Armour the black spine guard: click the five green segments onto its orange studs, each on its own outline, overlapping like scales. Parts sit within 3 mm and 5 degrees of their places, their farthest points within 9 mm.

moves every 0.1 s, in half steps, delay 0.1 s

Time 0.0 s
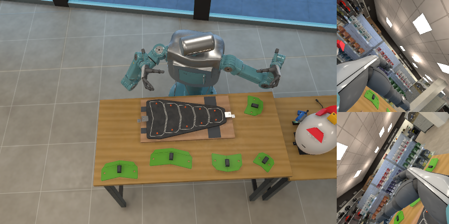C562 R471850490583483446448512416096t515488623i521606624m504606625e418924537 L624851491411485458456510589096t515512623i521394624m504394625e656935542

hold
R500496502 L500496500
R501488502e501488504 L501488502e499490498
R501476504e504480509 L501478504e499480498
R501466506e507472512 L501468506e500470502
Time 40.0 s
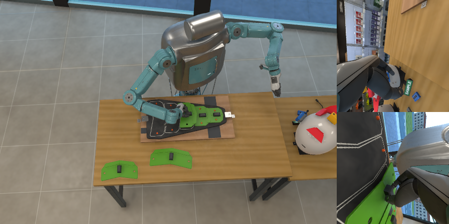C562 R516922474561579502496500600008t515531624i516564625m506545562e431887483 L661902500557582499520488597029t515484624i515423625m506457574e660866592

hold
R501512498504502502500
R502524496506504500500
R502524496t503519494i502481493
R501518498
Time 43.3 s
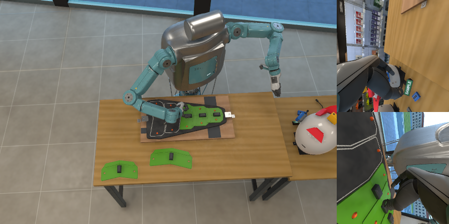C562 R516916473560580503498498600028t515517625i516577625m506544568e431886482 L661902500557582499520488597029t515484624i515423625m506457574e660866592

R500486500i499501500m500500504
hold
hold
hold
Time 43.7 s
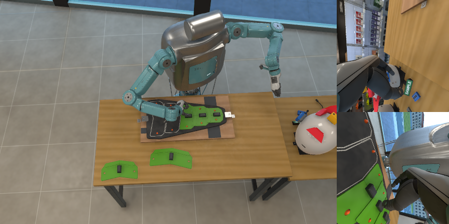C562 R516912473560580503498498600029t515516625i515577625m506544574e431884481 L661902500557582499520488597029t515484624i515423625m506457574e660866592

B500498498
B500494490
B500487479
B499480469
B499474459
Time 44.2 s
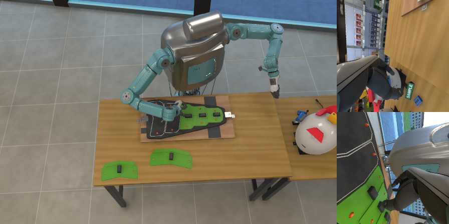C562 R511912473560580501501498600029t515517625i515578625m506544574e426884483 L657902495557582497523488597029t515484624i515423625m506457574e658866587

B499468450
B498463442
B497459436
B497456431
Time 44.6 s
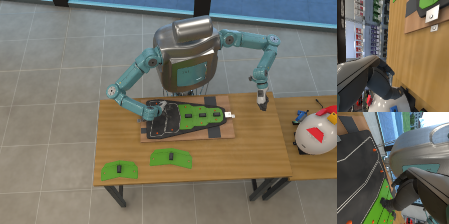C562 R484912471560580492516498599029t515517625i515578625m506544574e401884494 L632902471556582488537488592029t515484624i515423625m506457574e647866562

B497454427
B496453424
B496452423
B496452424
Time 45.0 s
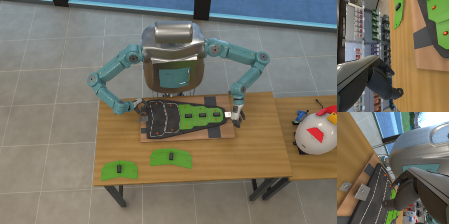C562 R445912476557580478538498592029t515517625i515578625m506544574e369884517 L589902442552582476557488581029t515484624i515423625m506457574e624866528

B497454427
B497456431
B497459436
B498464442
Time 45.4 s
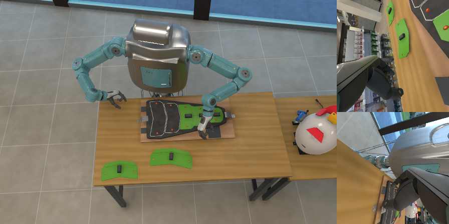C562 R406912490550579466558498581029t515516625i515578625m506544574e343884548 L539902425545582465574488566029t515484624i515423625m506457574e593866500

B499469450
B499474459
B499480469
B500487479
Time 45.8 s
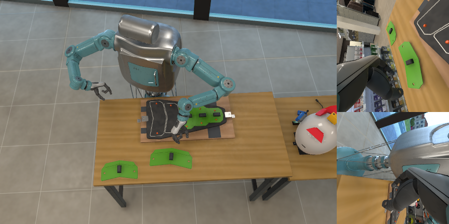C562 R382912505544579458571498571029t515516625i515578625m506544574e329884572 L503902419539582458584488553029t515484624i515423625m506457574e568866485

B500494490
hold
hold
hold
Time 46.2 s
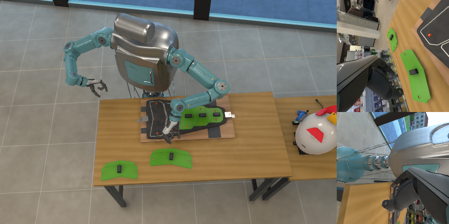C562 R377912510542579457573498568029t515516625i515578625m506544574e326884578 L494902419537582456586488550029t515484624i515423625m506457574e561866482

hold
hold
hold
R481488494500508500500 L476504492498504501500
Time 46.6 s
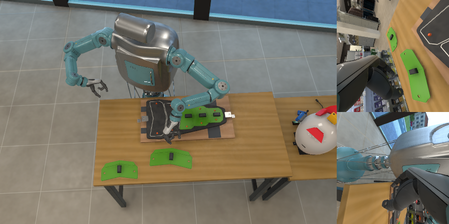C562 R377912510542580457573498568029t515516625i515578625m506544574e326884578 L494902419537582456586488550029t515484624i515423625m506457574e562866482

R459478485500516500500 L449506483498508501500
R437478475503524501500 L425510474498512501500
R422482469503530501500 L413512469496514502500
R415484468502532499500 L405512466495516504500
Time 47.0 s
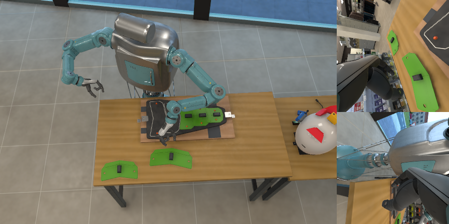C562 R369909507537580453580497560029t515517625i515578625m506544574e324881580 L485903416534582454588489545029t515484624i515423625m506457574e554873476

R413486469502534499500 L405512466497516504500
R413488467501534502500 L405512466496516502500
R414488466501534502500 L405512466495516504500
R414488466503534501500 L405512466495516504500
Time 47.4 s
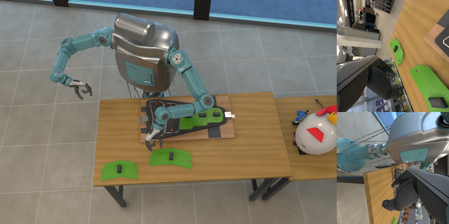C562 R350906499525581447592497538029t515517625i515578625m506544574e323877581 L464906408527581449593491535029t515484624i515423625m506457574e537882468

R417488467503532501500 L408514467497516504500
R422490469502530499500 L407514465497516504500
R430490472500528500500 L405512466495516504500
R447492479501522502500 L405512466496516506500
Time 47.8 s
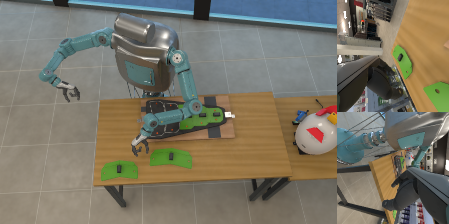C562 R332903492513582444599496515029t515517625i515578625m506544574e322876578 L443909400519581444597494524029t515484624i515423625m506457574e520885462

R465494488501514502500 L407514465498516505500
R483498493500508500500 L410520466498516505500
L413526467498516505500
R500500500 L426538472497512504500
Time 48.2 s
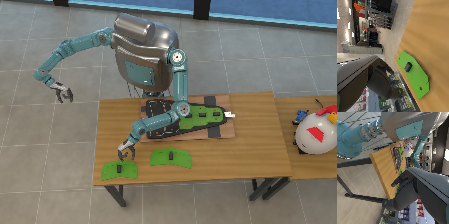C562 R323902489506582443600496504029t515517625i515578625m506544574e321875575 L422912393509580441599498512029t515484624i515423625m506457574e502883459

L443548479497510504500
L467546487
L486538494499502503500
L497522499
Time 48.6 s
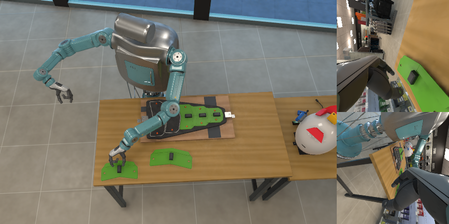C562 R323902489505582443600496503029t515517625i515578625m506544574e321875576 L409921388503580440600499505029t515484624i515423625m506457574e488882460

hold
L502502499
hold
hold
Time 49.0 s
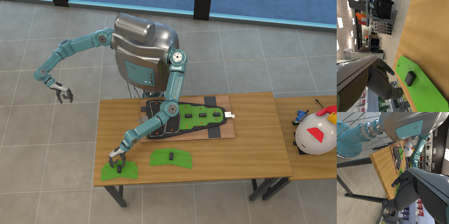C562 R323902489505582443600496503029t515517625i515578625m506544574e321875576 L409924388503580440600500505029t515484624i515423625m506457574e487883461

L500522500t500498500i499502500
L500542500t500495500i499504500
L500548500i500505500
L500540500t500496500i500505500
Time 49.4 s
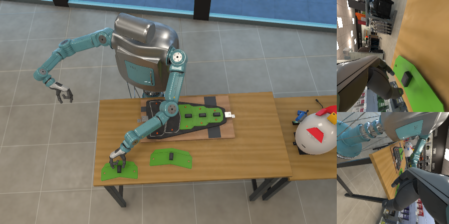C562 R323902489505582443600496503029t515517625i515578625m506544574e321875576 L409928388503580440600500505027t515482624i515424625m506457574e486884462

L500528500t500497500i500505500
L500516500t500497500i500505500
L500506500t500497500i500505500
Lt500497500i500505500
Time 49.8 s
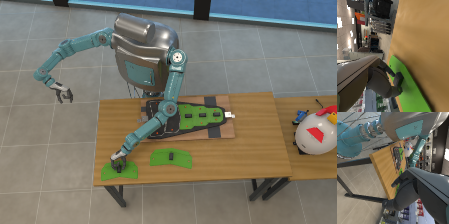C562 R323902489505582443600496503029t515517625i515578625m506544574e321875576 L409935388503580440600500505020t515478624i515430625m506457574e485885463

L500500500t500497500i500505500
Lt500497500i500505500
Lt500496500i500505500
Li500505500
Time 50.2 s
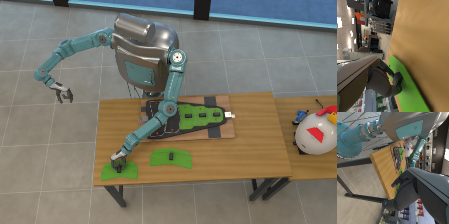C562 R323902489505582443600496503029t515517625i515578625m506544574e321875576 L409935388503580440600500505014t515475624i515435626m506457574e485886463

Lt500496500i500501500
Lt500495499i501507498m500500499
Lt501487496i502514495m500500497
Lt501482494i503520492
Li503519493m500500497
Lt501481494i503519493m500500497
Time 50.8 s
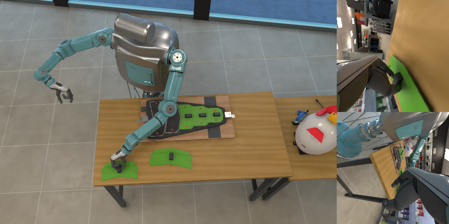C562 R323902489505582443600496503029t515517625i515578625m506544574e321875576 L409935388503580440600500505009t515472624i515439625m506457571e484886463

L500496500m500500497
L500476500m500500497
L500450500
L500426500m500500497
L500416500
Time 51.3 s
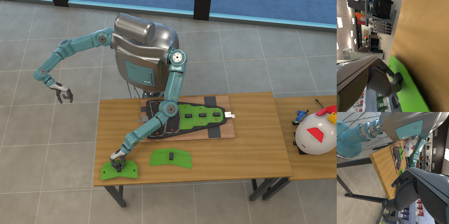C562 R323902489505582443600496503029t515517625i515578625m506544574e321875576 L409930388503580440600500505009t515472624i515439625m506456568e486885462

L500434500
L500460500m500500497
L500482500
hold
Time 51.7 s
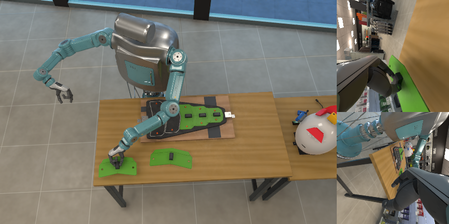C562 R323902489505582443600496503029t515517625i515578625m506544574e321875576 L409916388503580440600500505009t515472624i515439625m506456566e488881460

Lm500499498
hold
B500501500
B498506500
B493515500
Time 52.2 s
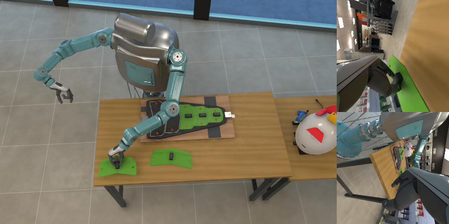C562 R323902489506582443600496503029t515517625i515578625m506544574e321875576 L409916388503580440600500505010t515472624i515439625m506455562e488880459

B488526500
B484536500
B481544500
B478550500
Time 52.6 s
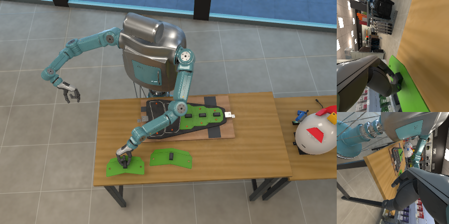C562 R337902489506582443600495503029t515517625i515578625m506544574e333875576 L423916389503580440600500505010t515472624i515439625m506455562e500880460

B476555500
B475557500
B475557500
B475556500
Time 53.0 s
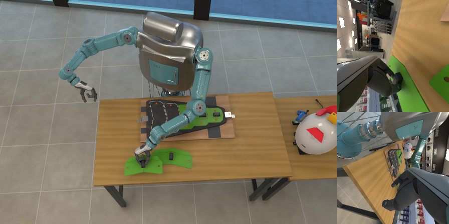C562 R365902490505582443600496503029t515517625i515578625m506544574e359875577 L451916389503580440600500505010t515472624i515439625m506455562e526880460

B477552500
B480546500
B483539500
B486531500
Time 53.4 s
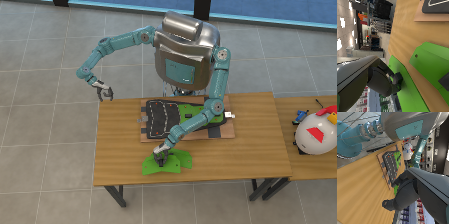C562 R390902491505582443600496503029t515517625i515578625m506544574e385875577 L476915390502580440600501505010t515472624i515439625m506455562e552880461

B491521500
B496510500
hold
hold
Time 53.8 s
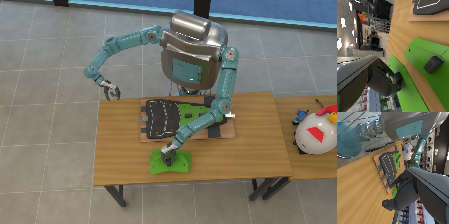C562 R398902491505582443600496503029t515517625i515578625m506544574e396875578 L484916390502580440600501505010t515472624i515439625m506455562e563880461

hold
hold
hold
hold
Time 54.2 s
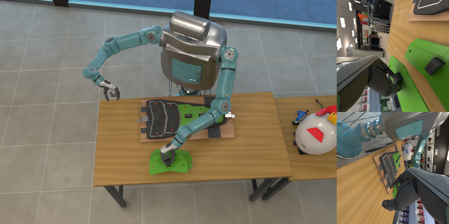C562 R398902491505582443600496503029t515517625i515578625m506544574e396875578 L484916390503580440600500505010t515472624i515439625m506455562e563880461

L500500504500502500500
L504498522500512500500
L509500545500524500500
L514500569500538500500
L516500583500546500500
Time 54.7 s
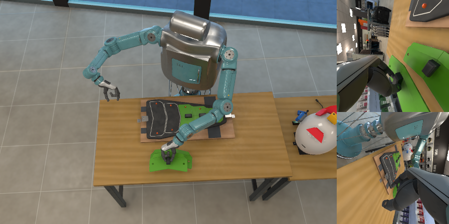C562 R398902491506582443600496503029t515517625i515578625m506544574e396875578 L484915395497580440600500496010t515472624i515439625m506455562e567882462

L516500588500548500500
L517500590502550499500
L517500590502550499500
L516500588502550499500
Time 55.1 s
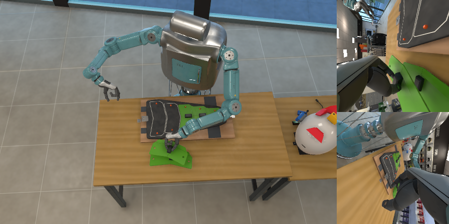C562 R398902491506582443600496503029t515517625i515578625m506544574e396875578 L487915414477580444592500462010t515472624i515439625m506455562e581886463

L514500587502550499500
L515500589500552500500
L515500589500552500500
L516500586502550499500
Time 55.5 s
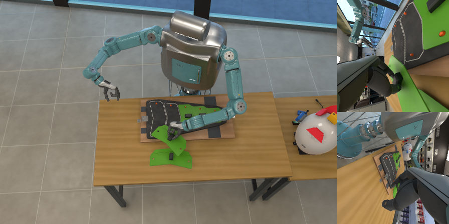C562 R398902491506582443600496503029t515517625i515578625m506544574e396875578 L489915433458580456572500431010t515472624i515439625m506455562e588887465

L516500586502550499500
L514500587502550499500
L512502588502550499500
L511506586502550499500
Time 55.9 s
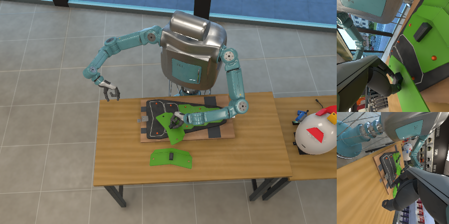C562 R398902491506582443600496503029t515517625i515578625m506544574e396875578 L492915453445580474542500409010t515472624i515439625m506455562e591889466

L511516577500546500500
L510524566500540500500
L506528544502526499500
L502526521502514499500
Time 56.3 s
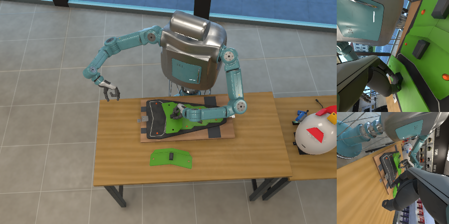C562 R398902491505582443600496503029t515517625i515578625m506544574e396875578 L494919470440580494510500400010t515472624i515439625m506455562e589891467

L502518508
hold
hold
hold
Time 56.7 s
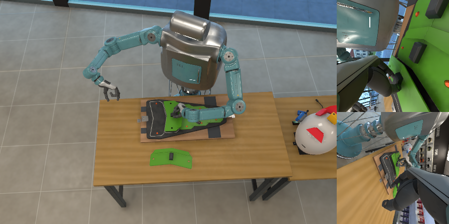C562 R398902491505582443600496503029t515517625i515578625m506544574e396875578 L495922473440580498503500400010t515472624i515439625m506455562e588892468

hold
hold
L499498498
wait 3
L500512500
L501522497
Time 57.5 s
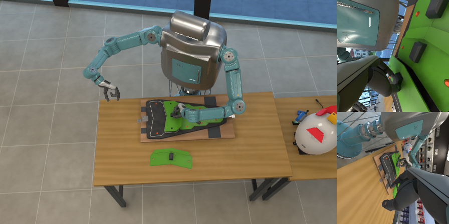C562 R398902491505582443600496503029t515517625i515578625m506544574e396875578 L495922473440580498504500400010t515472624i515439625m506455562e588892468

L501522497
L502518499
L500516500
L500516500
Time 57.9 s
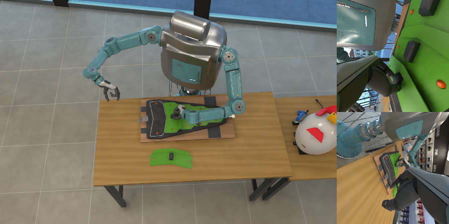C562 R398902491505582443600496503029t515517625i515578625m506544574e396875578 L495927473440580498503500400010t515472624i515439625m506455562e588894469

L499520498
L499520498
L499524498t503482495
L499528498
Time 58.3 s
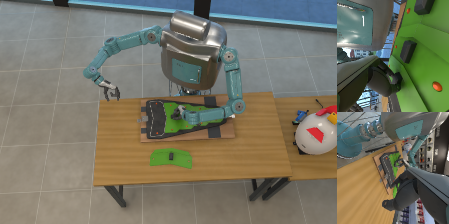C562 R398902491505582443600496503029t515517625i515578625m506544574e396875578 L495929473439580498503501400009t514471624i515438625m506455562e588895470

L499528498
hold
hold
L498516496e496496497
L498506496e497494495
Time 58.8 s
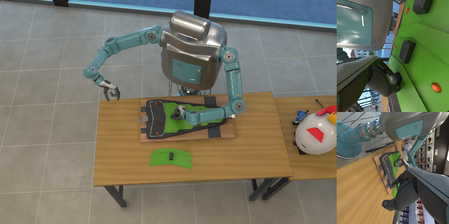C562 R398902491505582443600496503029t515517625i515578625m506544574e396875578 L495929473439579499503501400009t514471624i515438625m506455562e588895470

L498498496e497494495
L499492498
L499492498
hold
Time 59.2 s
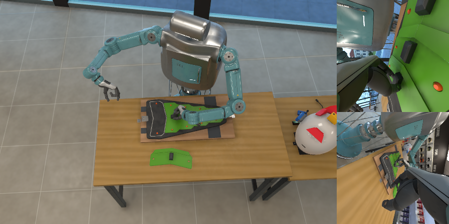C562 R398902491505582443600496503029t515517625i515578625m506544574e396875578 L495928473440580499503501400009t516471624i515438625m506455562e588894469

Lt500482495
hold
L499496498t500487496i503515495
L499498498t500495499i501505499
L499500498t500501500i500499500
Lt500501500i499499500
L499496498t500502500i499499500
L499474498t500503500i500499500
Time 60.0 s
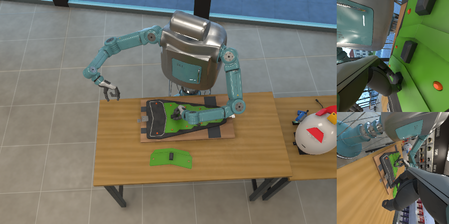C562 R398902491505582443600496503029t515517625i515578625m506544574e396875578 L495928473440580498504500400012t516472624i515435626m506455562e588894469

L499450494500496500500t500506500i500494500m500500502
L498440474502482499500t500511500i500488499
L495440449500466500500t500509500m500500505
L492456435500456500500i500493500m500500506
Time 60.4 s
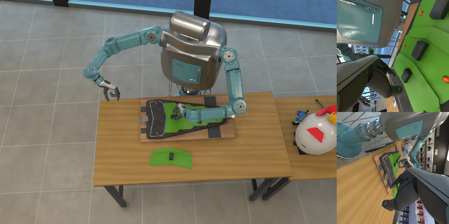C562 R398902491505582443600496503029t515517625i515578625m506544574e396875578 L494918468441580493513501401023t516480624i515428625m506455564e589891467

L492476428500452500500m500500506
L492492424500450500500m500500506
L491498422500450500500m500501505
L492500424500450500500
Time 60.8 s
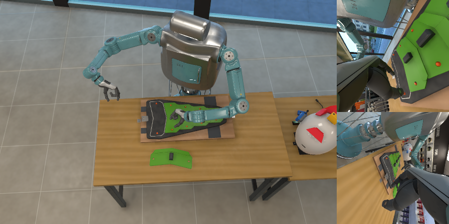C562 R398902491505582443600496503029t515517625i515578625m506544574e396875578 L493913452447580473547501412029t516484624i515423626m506456571e591888466

L490500425498450501500
L490500425498450501500
L489500423500448500500
L489500423500448500500
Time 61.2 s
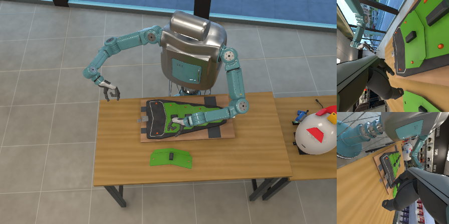C562 R398902491505582443600496503029t515517625i515578625m506544574e396875578 L491913434461580455576501435029t516484624i515423626m506457574e591887465

L489500423499450498500
L487504424499450498500
L487512424500450500500
L489528432498456501500
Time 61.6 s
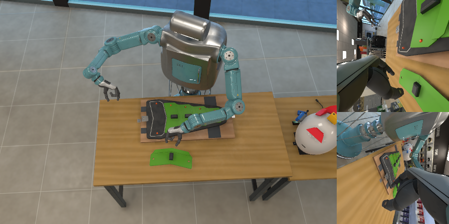C562 R398902491505582443600496503029t515517625i515578625m506544574e396875578 L489914417481581444595500468029t516484624i515423626m506457574e585887464

L491542444497464499500
L495546467499478498500
L498538487500490500500
L501524497
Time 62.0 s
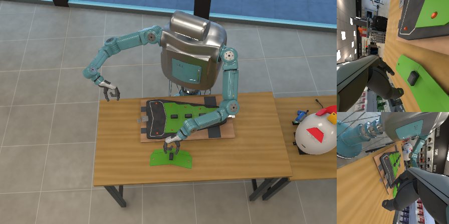C562 R398902491505582443600496503029t515517625i515578625m506544574e396875578 L488922407494581441600500490029t516484624i515423626m506457574e577889465

hold
hold
hold
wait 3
L499500503
